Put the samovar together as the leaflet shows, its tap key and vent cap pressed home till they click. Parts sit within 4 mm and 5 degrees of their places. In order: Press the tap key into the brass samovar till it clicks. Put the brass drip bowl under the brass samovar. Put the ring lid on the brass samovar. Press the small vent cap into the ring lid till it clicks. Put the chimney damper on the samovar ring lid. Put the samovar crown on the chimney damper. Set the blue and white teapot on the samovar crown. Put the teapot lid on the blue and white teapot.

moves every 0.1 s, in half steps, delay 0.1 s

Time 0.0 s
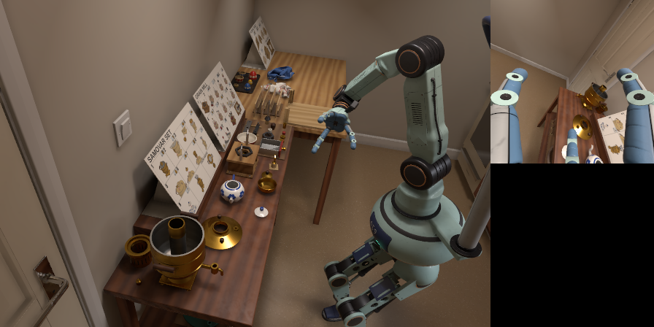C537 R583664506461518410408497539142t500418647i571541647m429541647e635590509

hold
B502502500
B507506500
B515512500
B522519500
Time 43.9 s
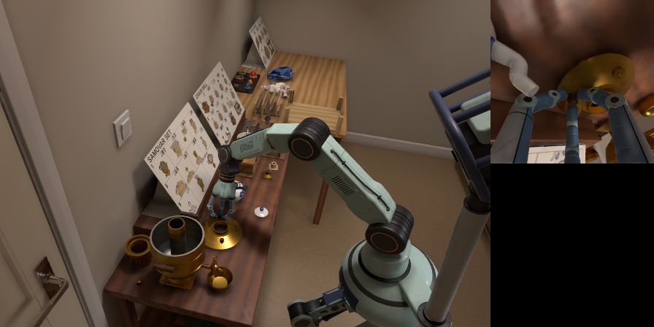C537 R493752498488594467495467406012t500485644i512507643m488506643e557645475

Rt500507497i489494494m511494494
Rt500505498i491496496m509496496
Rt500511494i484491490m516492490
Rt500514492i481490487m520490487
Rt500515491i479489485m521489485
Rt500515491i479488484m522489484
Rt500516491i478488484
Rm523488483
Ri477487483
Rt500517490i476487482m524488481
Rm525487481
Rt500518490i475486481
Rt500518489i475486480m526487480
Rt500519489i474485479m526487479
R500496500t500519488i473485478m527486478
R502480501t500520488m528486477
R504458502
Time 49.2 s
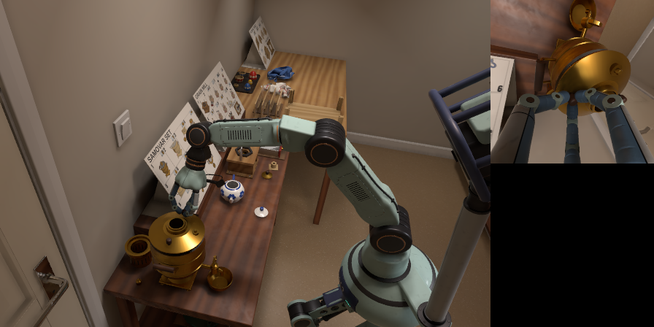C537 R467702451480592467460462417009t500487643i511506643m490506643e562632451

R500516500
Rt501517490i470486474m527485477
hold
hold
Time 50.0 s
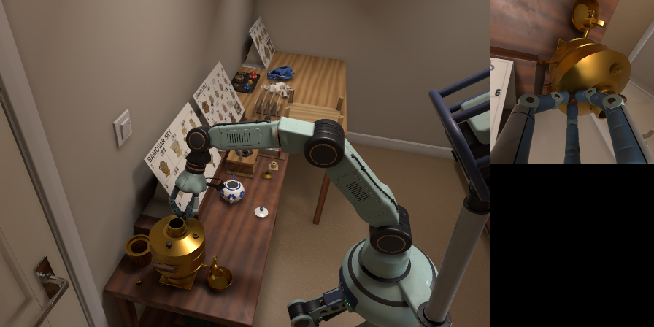C537 R467704451480592468460462416013t500485644i513508644m488507644e562632451

Rt500493500i506503500m493504500
Rt500490502i508505502m491505502
Rt500493502
Rt500496502m495503502
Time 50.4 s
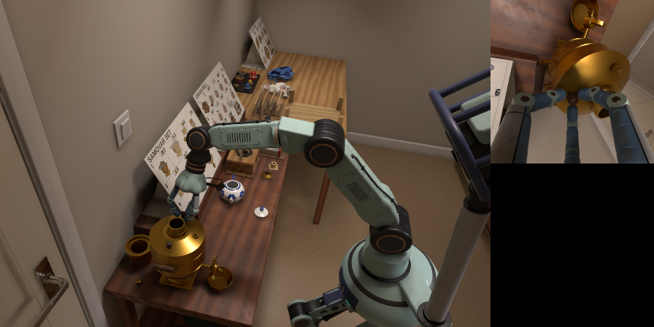C537 R467704451480592467460462417031t500476645i521512645m480512645e562632451

Rt500498501i502501501
Rm498501501
Ri501501501
Ri501501501
R502498501
R505480507i502501500
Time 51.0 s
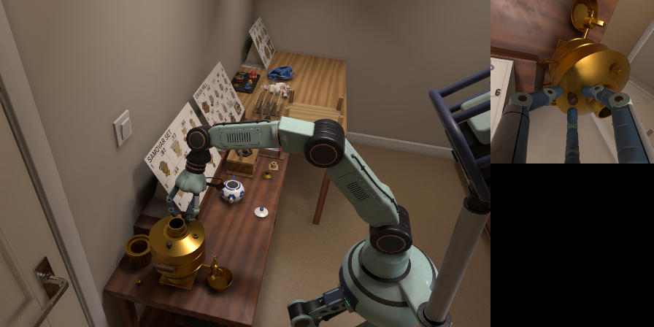C537 R467704451480592467460462417036t500474646i522513647m477513646e562632451

R511460513
R532446512i501500500
R554440508
R572446500
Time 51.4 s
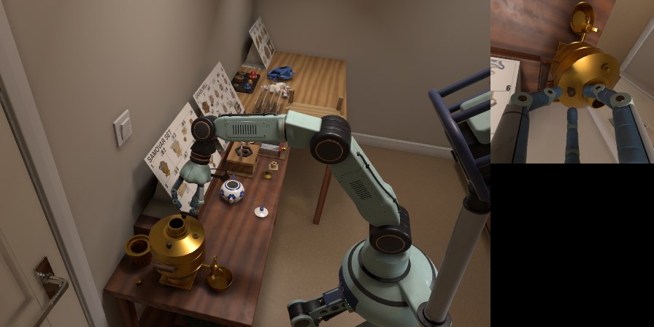C537 R474693453480592467460462417037t500474646i524514647m477513646e569626450

R577460491i499500500
R564470491
R544478494
R522490498
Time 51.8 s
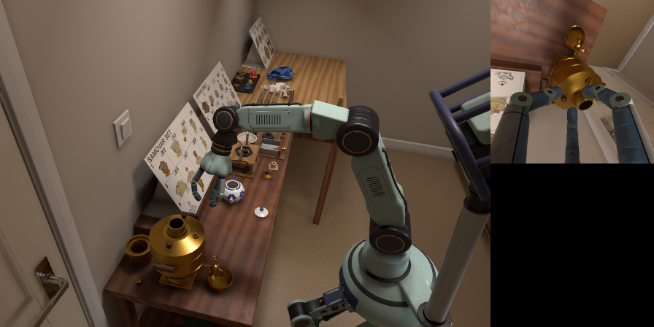C537 R487686452479592467460462417037t500474646i523514647m477513646e582618447

hold
R500500500
hold
B501500500
B509500500
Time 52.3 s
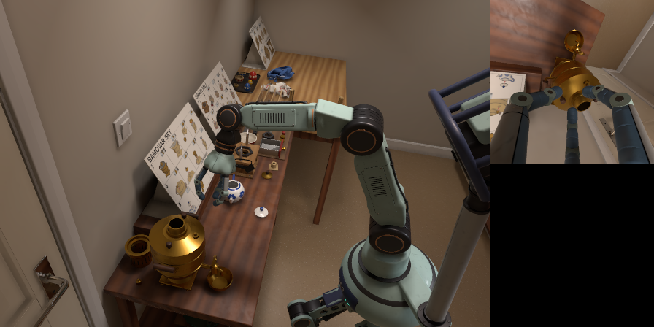C537 R488686452480592467460462417037t500474646i523514647m477513646e582617446

B524501500
B540502499
B549503499
B548503499
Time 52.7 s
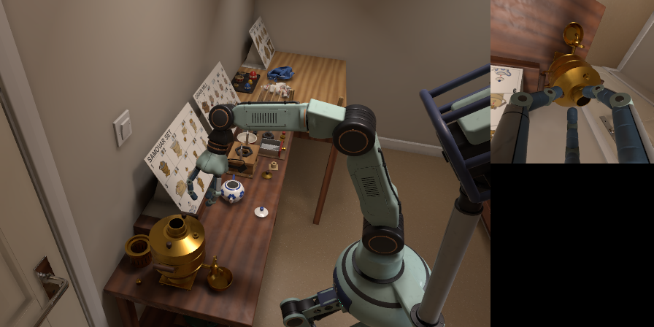C537 R477686449480592467460462417037t500474646i523514647m477513646e568617443

B539502500
B524501500
hold
hold
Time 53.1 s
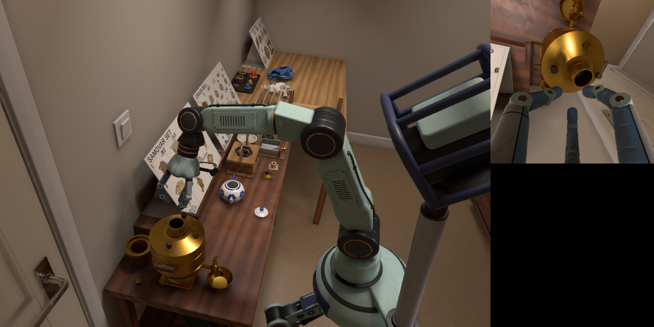C537 R461686446480592467460462417037t500474646i523514647m477513646e556618441

hold
hold
hold
hold
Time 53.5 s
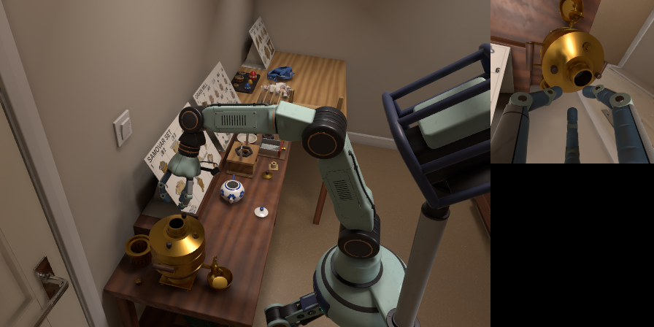C537 R463686446480592467460462417037t500474646i523514647m477513646e557618441

hold
R486510493500504500500
R471520487501510498500
R464520486499516497500
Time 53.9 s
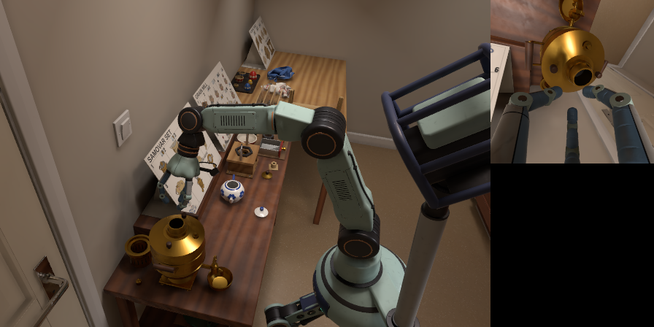C537 R461687445480592468458462418037t500474646i523514647m477513646e555619441

R464514488499522497500i499499500m501499500
R464506488500528496500t500503499i495497498m505497498
R460504486501534494500t500499500i500499500m500499500
R458504485501536494500t500500501
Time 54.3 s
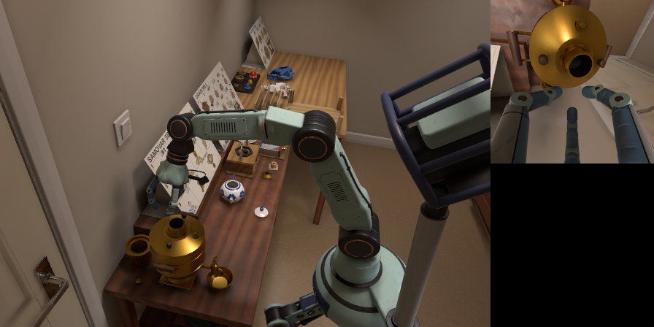C537 R452690442478593472442464427032t500475646i521512646m480512646e550622440

R460504486500536496500t500499501i501501501m499501501
R462506487500536496500t500503499i496498498m504498498
R464510486500536496500t500501500i500501500m500501500
R464512486501538494500i501501500
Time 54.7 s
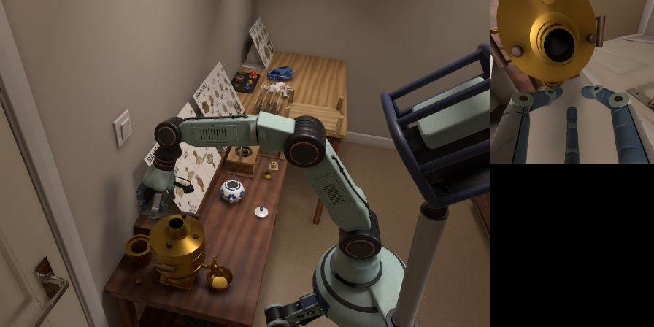C537 R443691439475595480421468448031t500476646i520511645m480511645e544625439

R467514485501536494500i501501501m499501501
R471516487500536496500i501500501m499500501
R473518486500536496500
R473522486501536494500
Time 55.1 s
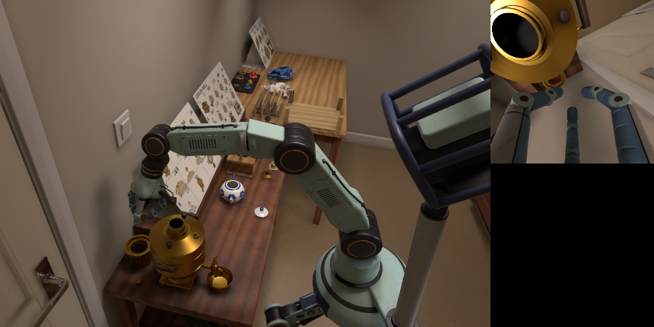C537 R437694437475596487409472468034t500475647i522513647m479512647e538630437

R474524484501536494500t500501500i498499500m502499500
R475524487500536496500i499500500m501500500
R478524486498536495500
R478526486499536493500
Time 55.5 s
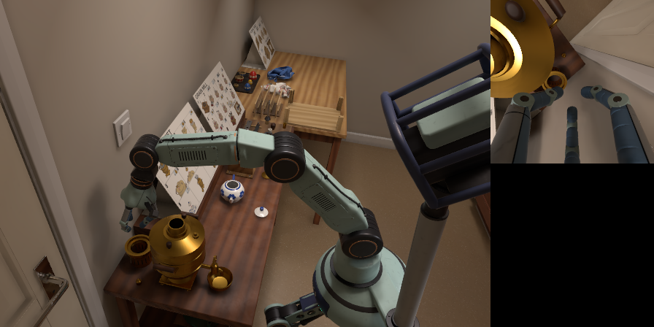C537 R431699434477597494403477494032t500476647i521512647m479512647e532636435

R480528487501536494500
R481530488501536494500
R483530489500536496500
R484534487500536496500
